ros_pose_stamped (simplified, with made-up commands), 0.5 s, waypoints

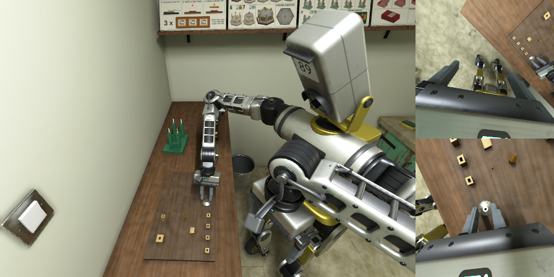R 361 -225 50, 21 27 -94, 78 -62 0, 28. L 379 140 378, 0 0 -100, 0 -100 0, 110. Base. Camera 596 275 809, -36 -71 -61, -88 47 -3
right_pose: {position: {x: 0.3605, y: -0.2251, z: 0.0500}, orientation: {x: -0.886, y: -0.428, z: -0.157, w: 0.079}}
right_gripper: {position: 0.0281}
left_pose: {position: {x: 0.3789, y: 0.1398, z: 0.3784}, orientation: {x: 1.000, y: 0.000, z: 0.000, w: 0.000}}
left_gripper: {position: 0.1100}
base: {forward: 0.0000, left: 0.0000, turn_left: 0.000}

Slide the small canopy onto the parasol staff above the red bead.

right_pose: {position: {x: 0.3610, y: -0.2251, z: 0.0347}, orientation: {x: -0.887, y: -0.427, z: -0.158, w: 0.078}}
right_gripper: {position: 0.0251}
